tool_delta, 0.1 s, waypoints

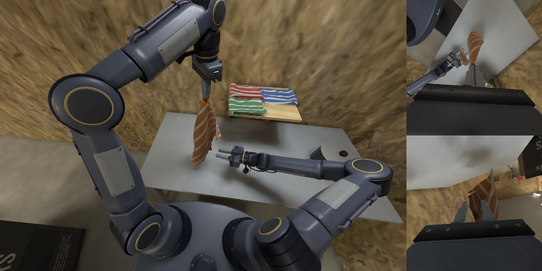R 88 646 382, -88 28 37, -43 -19 -88, 31. L 9 290 413, 1 100 0, -46 0 89, 2. Base. Head 8 52. Camera 791, 0 79 61, 100 0 0

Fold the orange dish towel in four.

L500500499500500501499 B500501500 E499500
